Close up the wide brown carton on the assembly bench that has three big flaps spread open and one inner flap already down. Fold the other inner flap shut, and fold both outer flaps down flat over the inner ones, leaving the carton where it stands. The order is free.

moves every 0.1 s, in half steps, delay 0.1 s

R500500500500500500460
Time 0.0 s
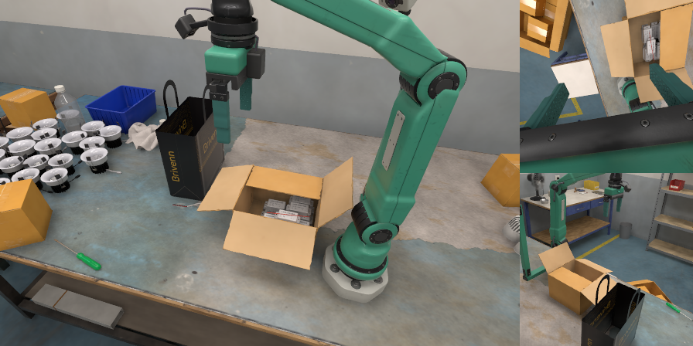C538 R493559360500600500526500597110

R505514496500504500460
R513538490500508497460
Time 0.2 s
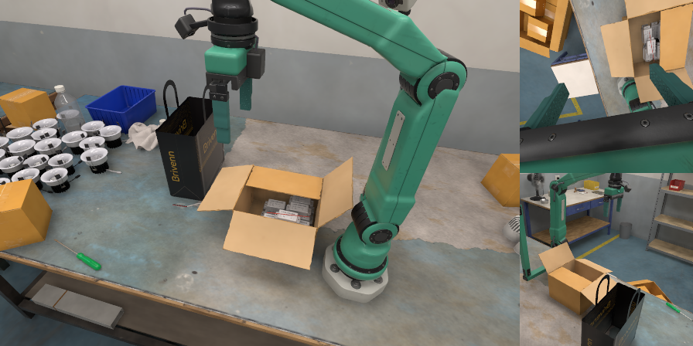C538 R493559360500600500526500597109

R522568480501516494460
R530594474501522492460
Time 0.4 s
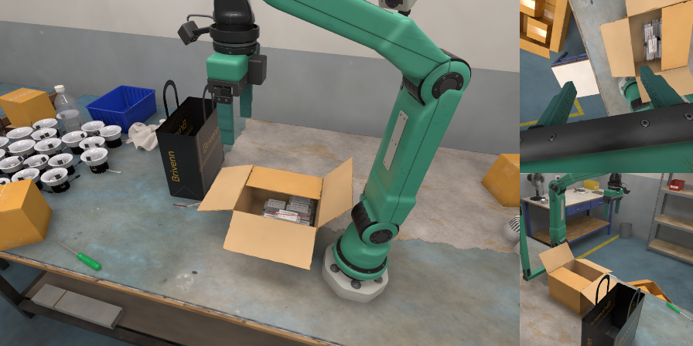C538 R494562359501600500528500596076

R537610469503526490460
R540618466503528490460
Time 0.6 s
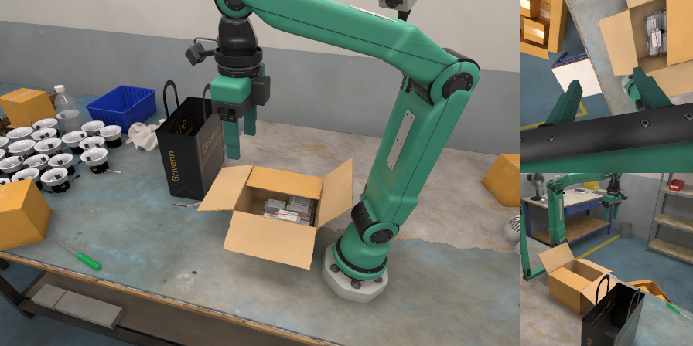C538 R496571357503600500535499594060

R540620464503528490460
R540622464505528491470
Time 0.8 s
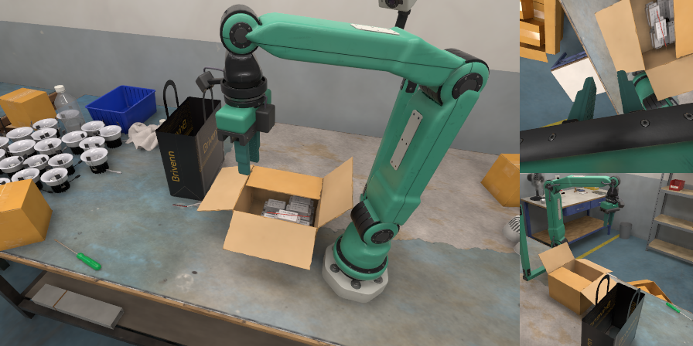C538 R500583353507600501544496590009

R539622465505528491500
R537622466507530489500
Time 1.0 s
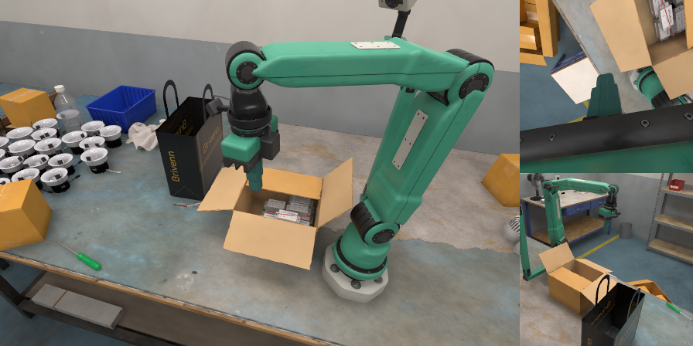C538 R504594350510599502551494586000

R538622468508530491500
R537622469510528490500
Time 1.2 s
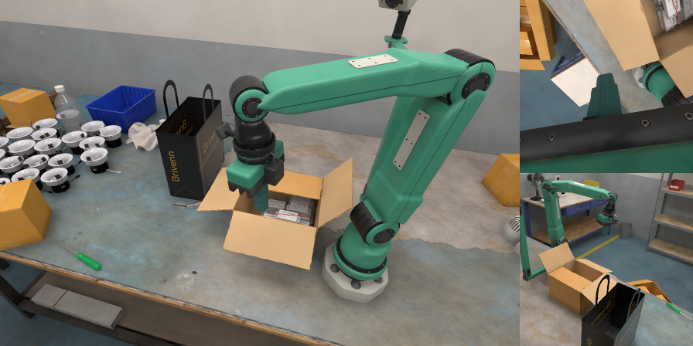C538 R507604346513599503558490581000

R538622470510528490500
R538622473511528491500
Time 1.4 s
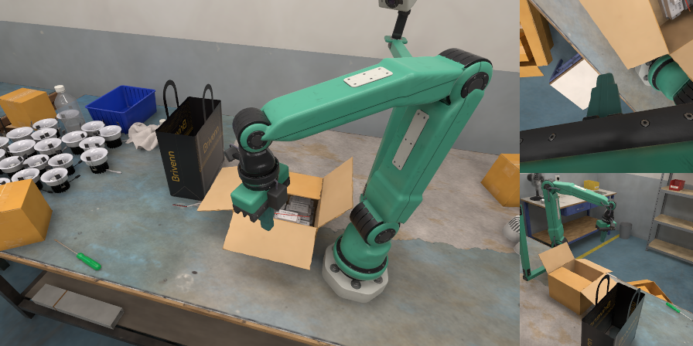C538 R509612344515599504563487577000

R538622478511526491500
R538622480512526493500
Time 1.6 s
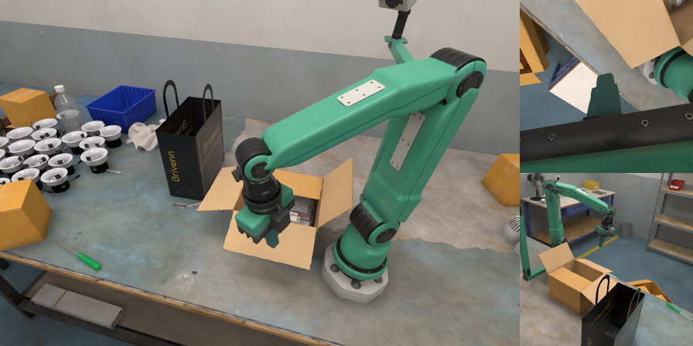C538 R513625341519598506570482569000

R536610485511522494500
R531592491509518495500
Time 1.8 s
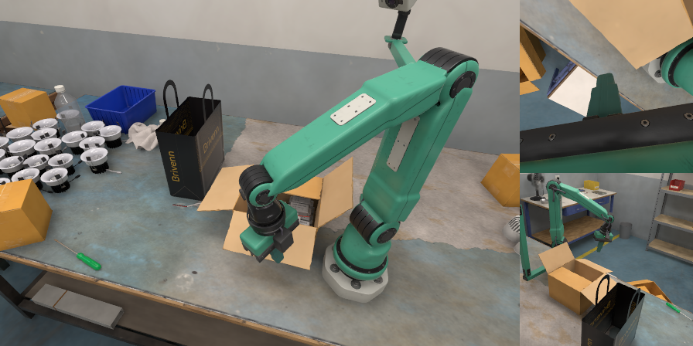C538 R516632340522597508573479565000

R522562496506512498500
hold
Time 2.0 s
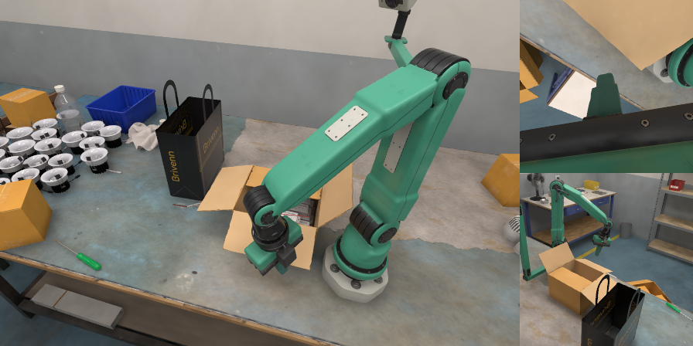C538 R519641339524597510576475560000

R503512500
hold
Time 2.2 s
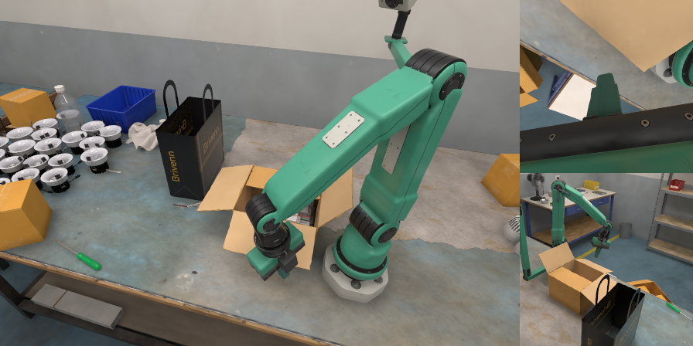C538 R519642339524597510577475559000

hold
hold
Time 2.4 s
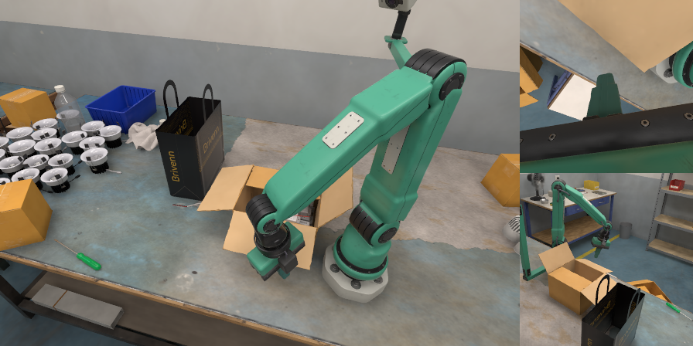C538 R519643339524597510577475559000

R507524499503504498500
R517550499506510495500
R531582501511518494500
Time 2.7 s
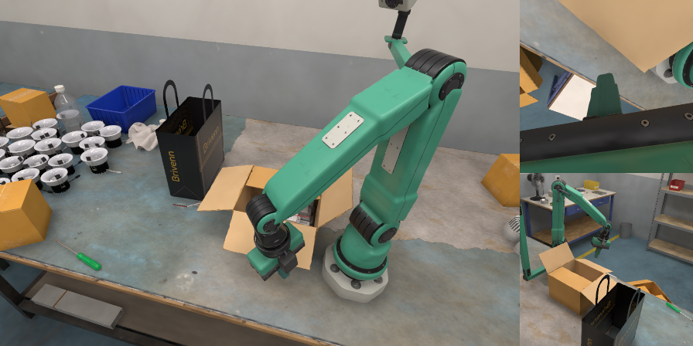C538 R520644339524596510577474558000

R539596508512524493500
R540586519511528494500
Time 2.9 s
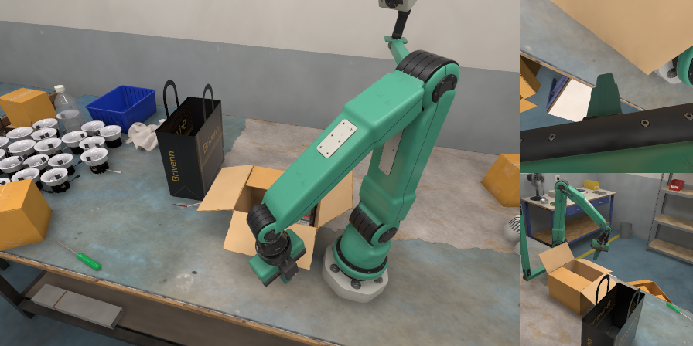C538 R522649339526596511579472555000

R535564531509528495500
R525532536506526498500
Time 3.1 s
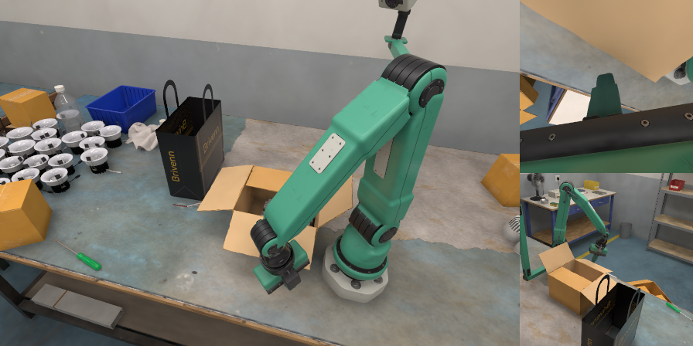C538 R526659340530595513583468545000

R516510533503520498500
R510490523504512495500
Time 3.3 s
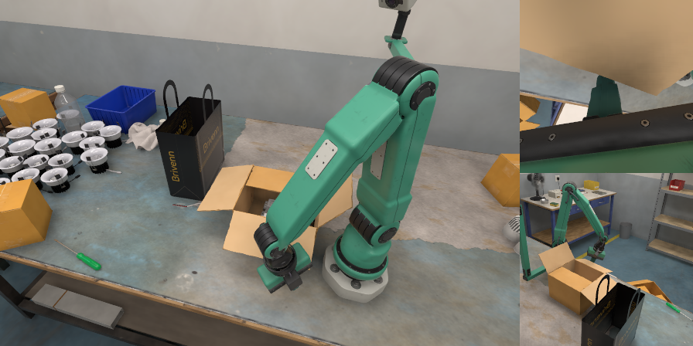C538 R528662344531594512586466538000

R507480509504506489500
R506468501506502485500
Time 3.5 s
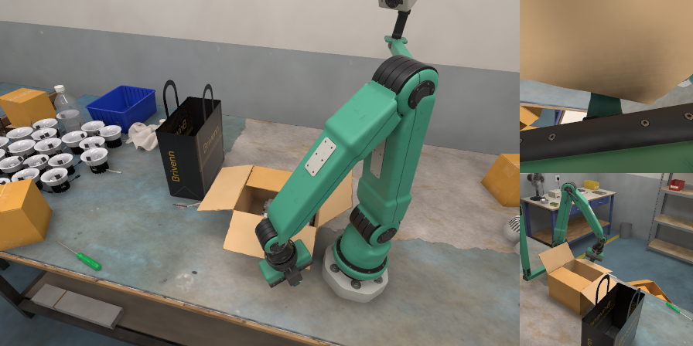C538 R529661345532594512587466536000

R505460496508500484500
R505450496508498484500
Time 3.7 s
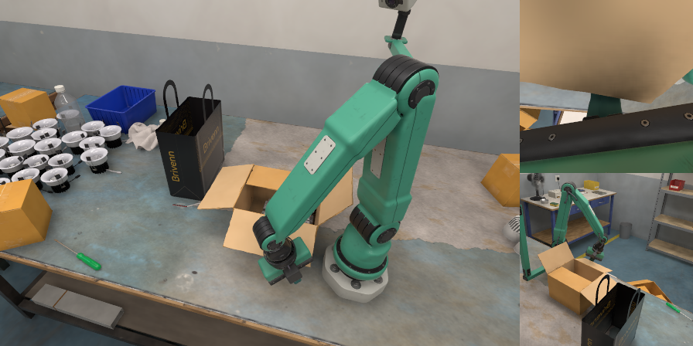C538 R529658345537592513585460534000

R502444496506498485500
R499440498505500486500
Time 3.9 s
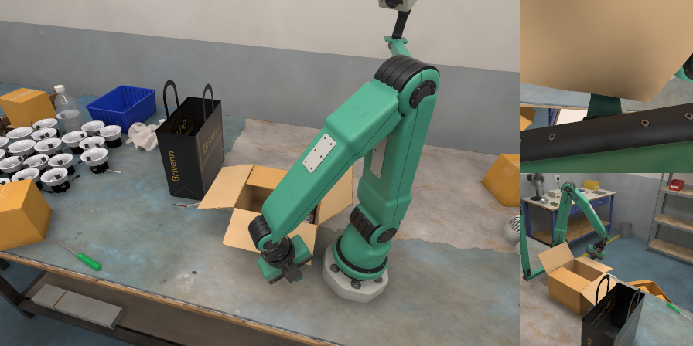C538 R530654345542590515583456533000

R497438500504500489500
R496438505502502493500
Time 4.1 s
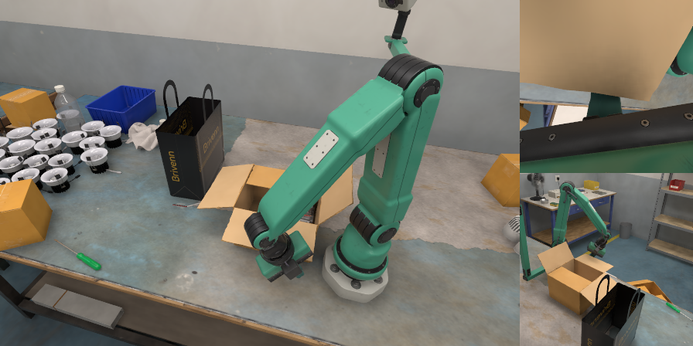C538 R530649345545588517581452533000

R496436508499502496500
R495434514498504497500
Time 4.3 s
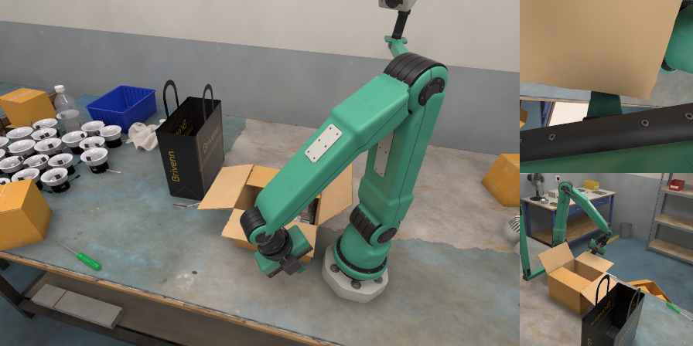C538 R529645345546587517581451532000

R494430522494506499500
R494422538491508502500
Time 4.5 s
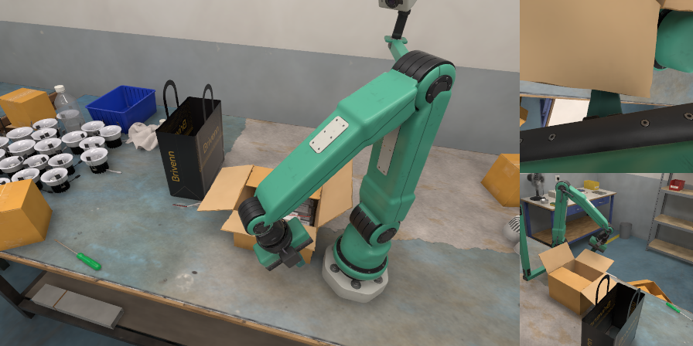C538 R529640346547587516581450532000

R496416554486510505500
R499418574481514508500
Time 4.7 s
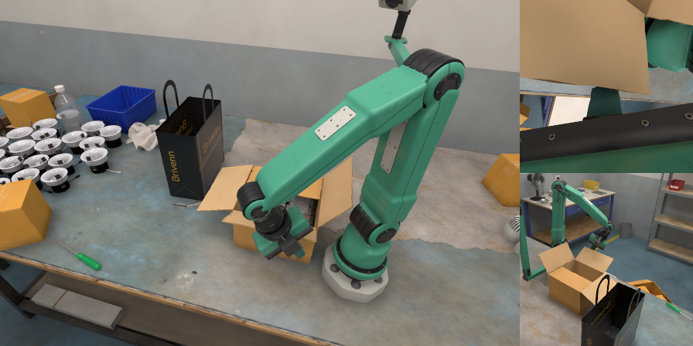C538 R528633348547587513582451531000

R503428589479516512500
R509450599477518513500
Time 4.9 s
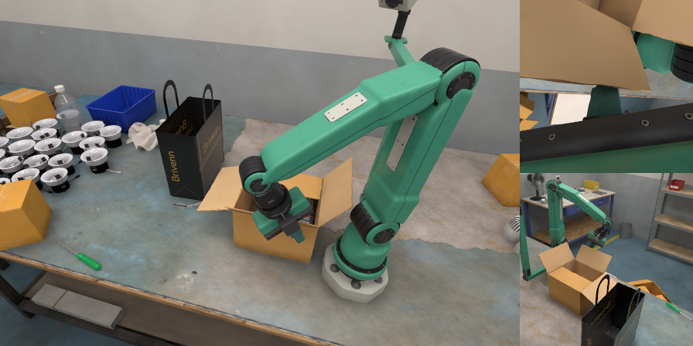C538 R528626354546589507584455531000

R512470600479518512500
R512496603477516510500
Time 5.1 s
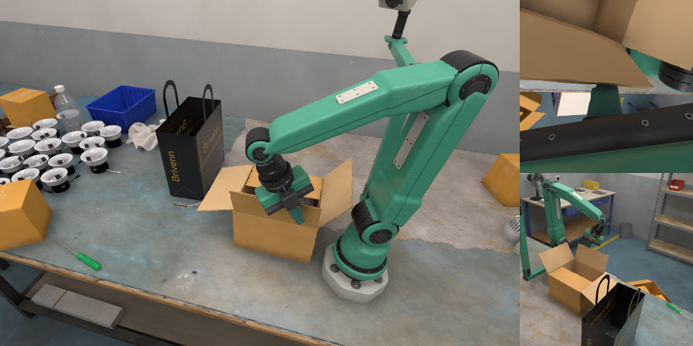C538 R529620365541591496588461528000

R507520603479514509500
R501548598481512508500
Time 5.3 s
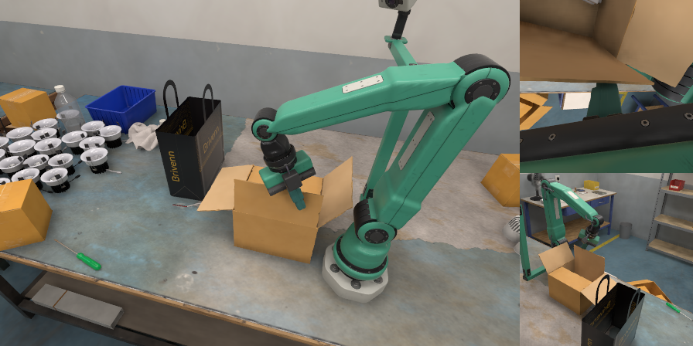C538 R530620372539591490590465527000

R495568588485510507500
R489580567488506504500
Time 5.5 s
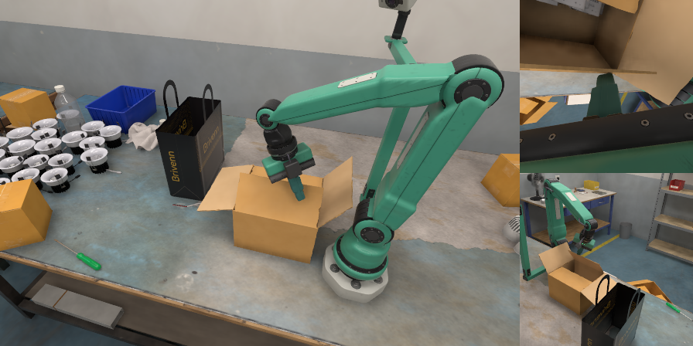C538 R531624383536591481592469525000

R486580547
R487570528497500502500
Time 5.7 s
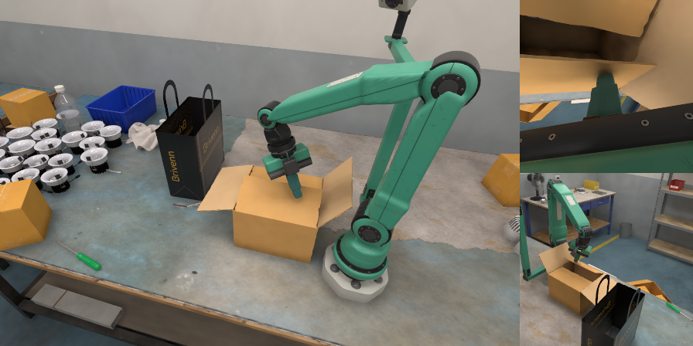C538 R531630389534591477593471524000

R489556516
R495536509500498503500
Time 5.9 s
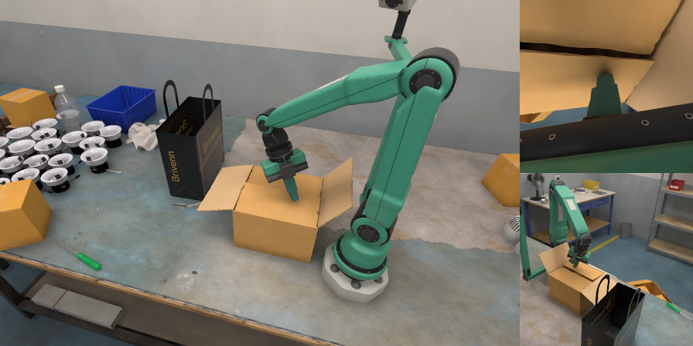C538 R530636391534591476593472525000

hold
hold
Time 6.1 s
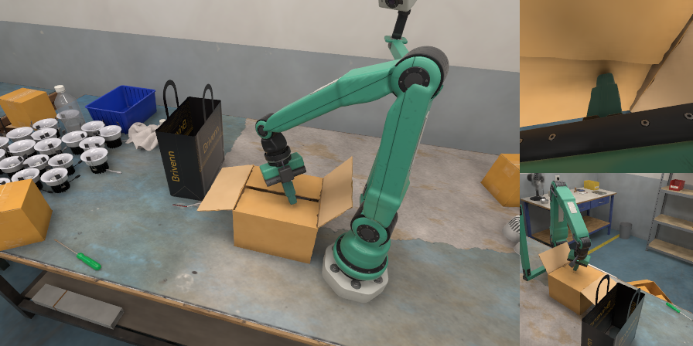C538 R529639392533591476593472525000

hold
R502476499502502503530
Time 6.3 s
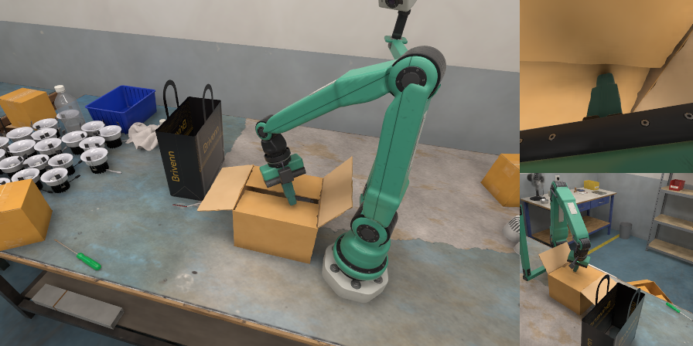C538 R529639392533591476593473525000

R506450501505502506540
R514418505509506511540
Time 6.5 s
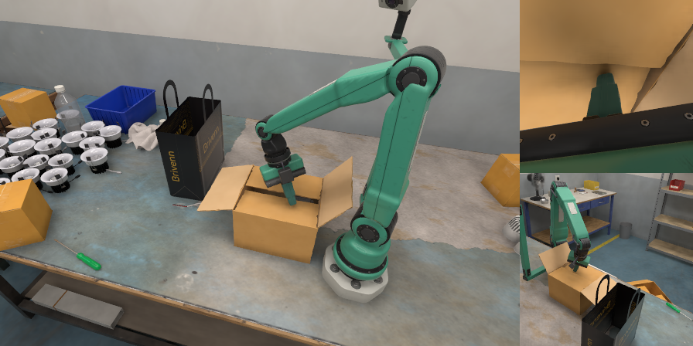C538 R529638392532592476593473525002

R525398509509510515540
R540390512512514519540
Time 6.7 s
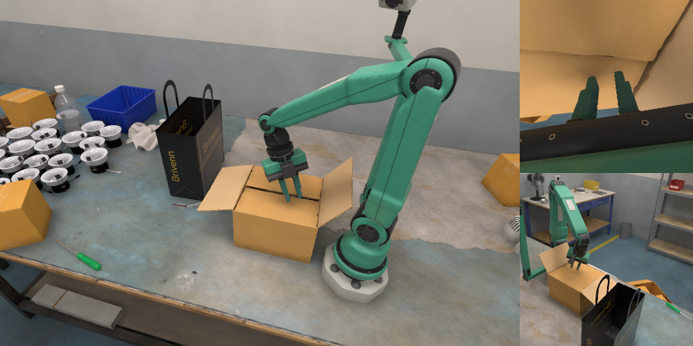C538 R530633392530593478594475524034

R554390517514520522540
R563404519517524522537
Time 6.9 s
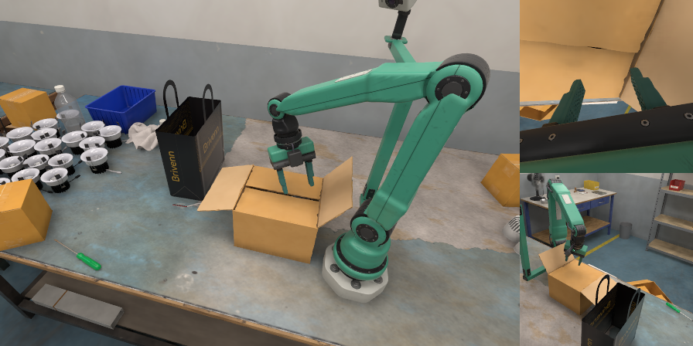C538 R533623393524595480596480519073

R567418521519530521500
R567438521520532520500
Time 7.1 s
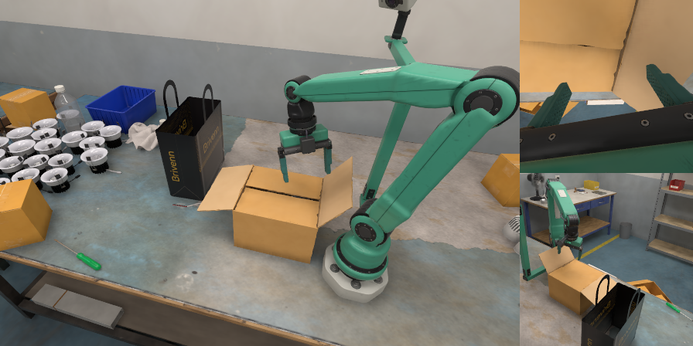C538 R538615395516597483598485512110

R567458521522534518500
R565480518521536514500
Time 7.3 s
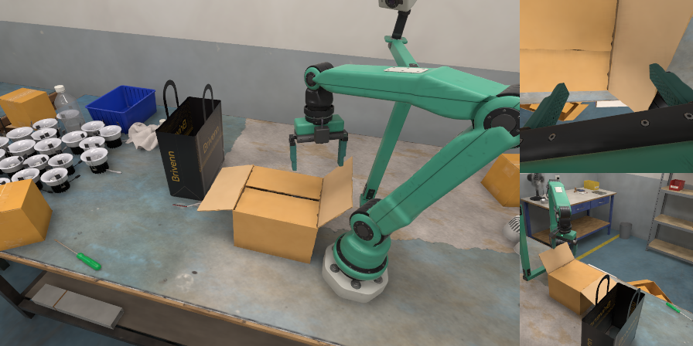C538 R544609397509599488600491502110

R562498518519536511500
R552508515513534507500
